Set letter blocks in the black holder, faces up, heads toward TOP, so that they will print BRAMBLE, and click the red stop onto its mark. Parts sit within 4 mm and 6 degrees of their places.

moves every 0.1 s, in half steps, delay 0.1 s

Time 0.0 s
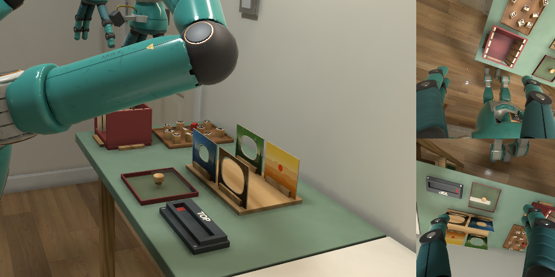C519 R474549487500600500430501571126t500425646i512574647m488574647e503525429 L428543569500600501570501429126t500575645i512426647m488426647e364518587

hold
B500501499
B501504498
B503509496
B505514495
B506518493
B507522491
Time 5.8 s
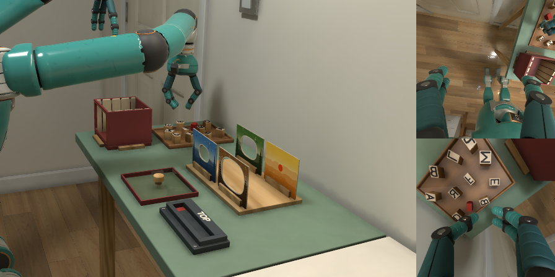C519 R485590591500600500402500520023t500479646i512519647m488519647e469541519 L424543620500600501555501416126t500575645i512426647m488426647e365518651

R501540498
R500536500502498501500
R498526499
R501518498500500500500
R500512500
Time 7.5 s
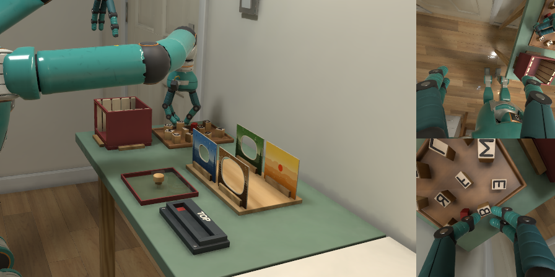C519 R485602591500600500402500519016t500483645i512517647m488514646e470547518 L424543620500600501555501416126t500575645i512426647m488426647e365518651

R500476500t500505499
R503454486500510500500
R506434458500528500500i500493498e511464458
R511426429500544500500e518456432
R514434406500552500500e518462410
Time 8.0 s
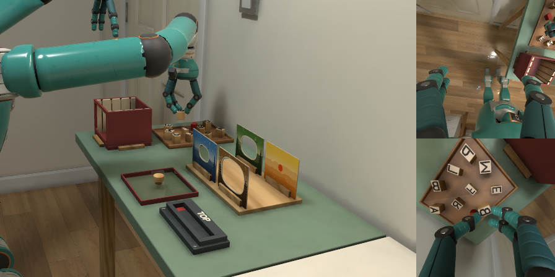C519 R486590585500600500406500533014t500484645i512517647m488512645e471542514 L424543621500600501555501416126t500575645i512426647m488426647e365518651

R517442391499558502500e515470399
R517448387501560503500e509476394
R518454385501560503500e502480394
R518460381499562502500e493478394
R519470379499562502500e486482395
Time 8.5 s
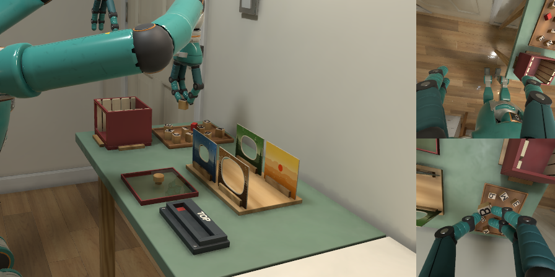C519 R491574551501600501443500582014t500484645i512517647m488512645e474533480 L424543620500600501555501416126t500575645i512426647m488426647e365518651

R519478379499560502500e479488396
R521482375499560502500
R518488376499560502500
R518494376499560502500
R520500377499560502500
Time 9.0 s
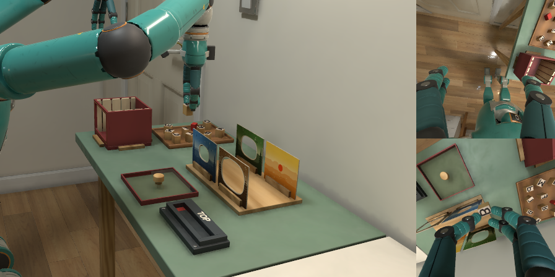C519 R495570519500600501492499600014t500484645i512517647m488512645e467531456 L424543620500600501555501416126t500575645i512426647m488426647e365518651

R520502377499560502500
R521504375499560502500
R520508377500560500500
R519512374500560500500
R518516376497558501500
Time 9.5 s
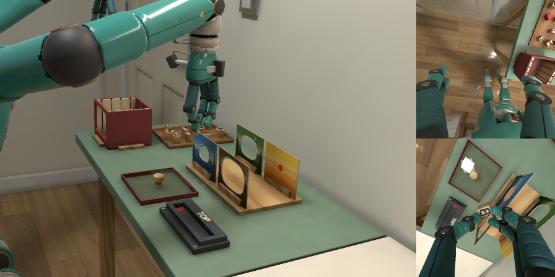C519 R501571482500600501553499585014t500484645i512517647m488512645e449530431 L424543620500600501555501416126t500575645i512426647m488426647e365518651

R520522377497560501500e450500458
R521530380500560500500
R520534382500560500500
R518540381498560499500
R517546382498560499500
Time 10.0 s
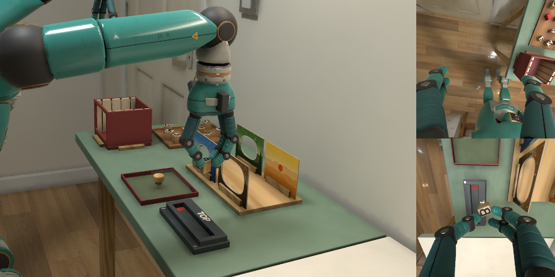C519 R506579451499600501588500547014t500484645i512517647m488512645e439529423 L424543620500600501555501416126t500575645i512426647m488426647e365518651

R514546401500552500500
R510542430500534500500
R507530461498516499500
R503514486498506499500
hold
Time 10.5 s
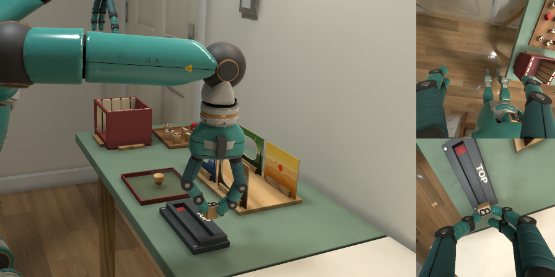C519 R509589431500600500599500514014t500484645i512517647m488512645e435529420 L424543620500600501555501416126t500575645i512426647m488426647e365518651

hold
hold
R493512505498500499500
R486524509496500500500e490506493
R490528506
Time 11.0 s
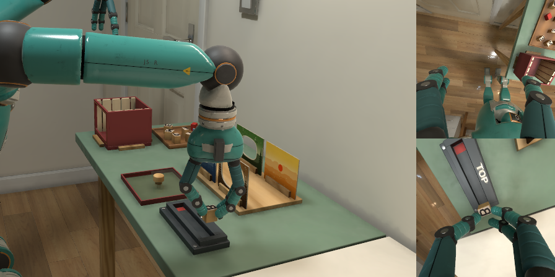C519 R508591432500600499599500514014t500484645i512517647m488512645e434529420 L424543620500600501555501416126t500575645i512426647m488426647e365518651

R498526504
R499524502
R500520500
R501516498
R502512496
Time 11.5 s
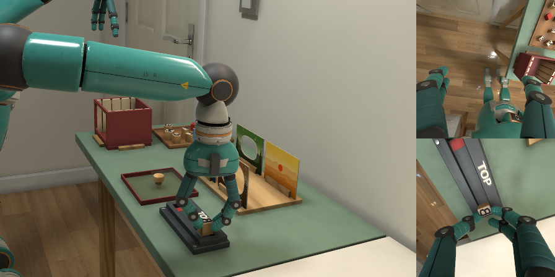C519 R507598432500600498599500514014t500484645i512517647m488512645e434530420 L424543620500600501555501416126t500575645i512426647m488426647e365518651

R503508495
R503504495
hold
hold
R500500500
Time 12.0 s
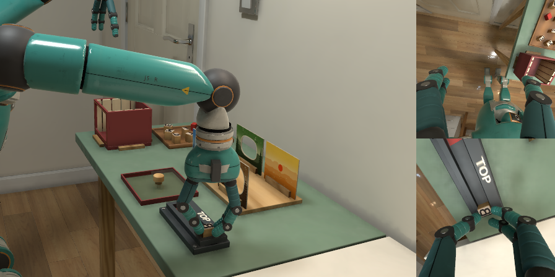C519 R507599432500600498599501514014t500484645i512517647m488512645e435530420 L424543620500600501555501416126t500575645i512426647m488426647e365518651

hold
Rt500503499i500495499
Rt500501500i500498500
Rt500499500i500501500m500501500
Rt500498500i500502500m500503500
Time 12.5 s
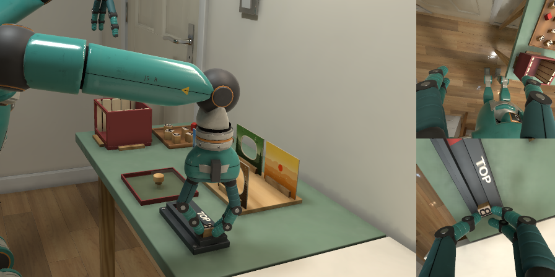C519 R507599432500600498599500514015t500483646i512518647m488512645e435530420 L424543620500600501555501416126t500575645i512426647m488426647e365518651

Rt500497499i500503499m500504500
Rt500497500
Rt500498500i500501500m500503500
Rm500503501
R500498500i500499500m500503501
R500484500m500503501
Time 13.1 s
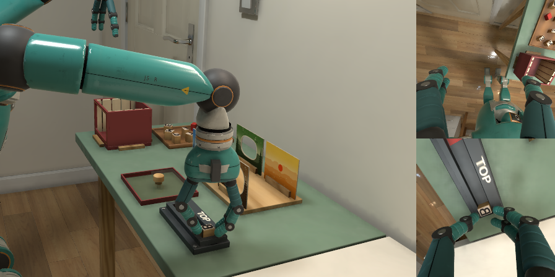C519 R507599432500600498599500514022t500480645i512520647m488517646e435530420 L424543620500600501555501416126t500575645i512426647m488426647e365518651

R499468506500502500500
R498448542500510500500
R497434582500516500500
R495438604500520500500
R495448611500522500500
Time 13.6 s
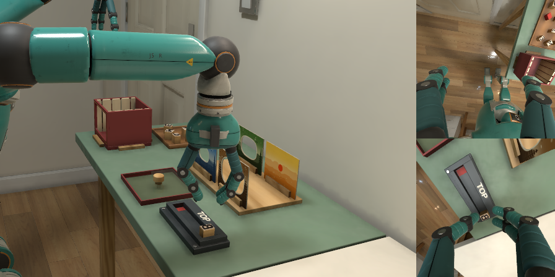C519 R507586444500600498600500506023t500480645i512520647m488519646e435529421 L424543620500600501555501416126t500575645i512426647m488426647e365518651

R494456617502520501500
R494462622502520501500
R494470622501522503500
R495476624501522503500
R494484626502520501500
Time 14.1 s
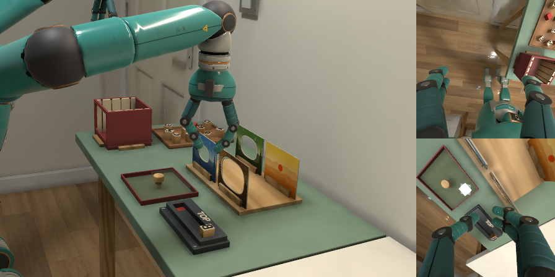C519 R506576476499600498599500485023t500480645i512520647m488519646e448530429 L424543620500600501555501416126t500575645i512426647m488426647e365518651

R495488624503520499500e557504564
R495492624502522501500e555502572
R496496622500522500500e553504580
R495504624500520500500e549504587
R494506626503520499500
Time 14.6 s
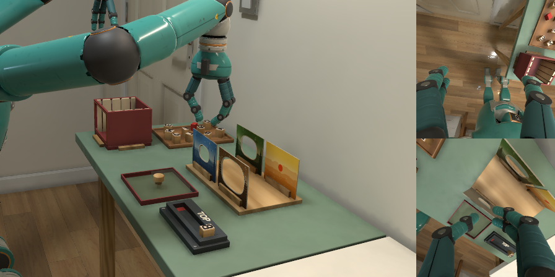C519 R504574511499600499594500466023t500480645i512520647m488519646e464532448 L424543620500600501555501416126t500575645i512426647m488426647e365518651

R492510625503522499500
R493514623500522500500
R496520622500520500500
R495528620501520498500e515506603
R494536617501520498500e507510601
